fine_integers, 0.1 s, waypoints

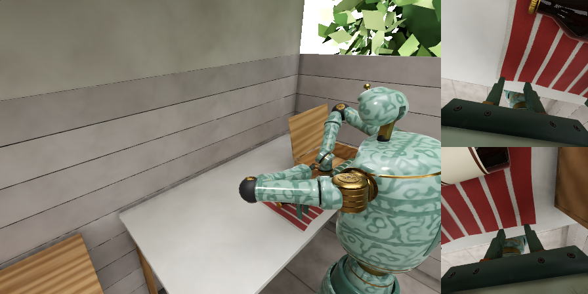R 280 -85 59, -18 -1 -98, -1 -100 1, 40. L 285 113 59, -17 0 -99, 1 -100 0, 40. Base. Camera -126 902 827, 71 -55 -44, -64 -77 -5
28003,-8549,5874,31206,-176,-2763,4011,28453,11339,5878,-31255,-94,2706,4021,0,0,0

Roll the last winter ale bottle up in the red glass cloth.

27219,-8396,4269,31263,-176,-2309,4011,27690,11233,4239,-31209,-79,3554,4021,-2,-33,0
